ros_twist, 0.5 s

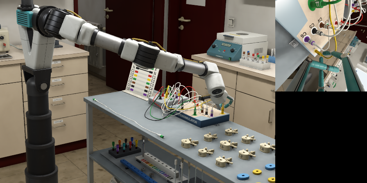R 780 -481 76, 69 39 -61, 59 18 79, 40, tips 0 53 154, 11 6 199, -12 7 200. Base. Camera -838 -1829 763, 60 75 -28, 79 -62 2

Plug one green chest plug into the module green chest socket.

twist: {linear: {x: -0.067, y: 0.024, z: 0.161}, angular: {x: -0.02, y: 0.21, z: -0.25}}
gripper: {position: 0.040}
thumb: {thumb_x: 0.000, thumb_y: 0.000, thumb_z: 0.000}
index: {index_x: 0.000, index_y: 0.000, index_z: 0.000}
middle: {middle_x: 0.000, middle_y: 0.000, middle_z: 0.000}
cmd_vel: {linear: {x: 0.000, y: 0.000}, angular: {z: 0.000}}
